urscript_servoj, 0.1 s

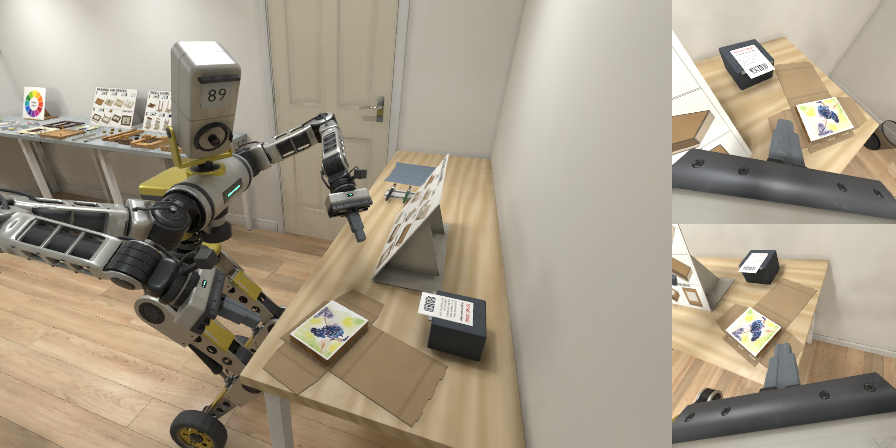R joints 56 135 -58 133 -43 32 -33, 325 -403 167, 72 25 -64, 32 -95 0, 0. L joints 114 24 -104 105 -97 36 36, 481 -81 168, 43 -64 -64, -83 -56 0, 0. Torso joints 258. Base. Camera 553 -823 606, -16 87 -48, 98 18 0
servoj([0.9691, 2.3641, -1.0203, 2.3127, -0.7523, 0.5616, -0.5802]) # right
rq_move(255) # right
servoj([1.9846, 0.4179, -1.8147, 1.8314, -1.6961, 0.6295, 0.6301]) # left
rq_move(255) # left
set_torso([0.258])
set_base([0.000, 0.000, 0.0000])

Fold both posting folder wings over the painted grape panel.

servoj([0.9521, 2.3316, -1.0734, 2.3095, -0.7830, 0.5095, -0.6001]) # right
servoj([1.9454, 0.4071, -1.8347, 1.8234, -1.7558, 0.6056, 0.6553]) # left
set_base([0.000, 0.000, 0.0004])
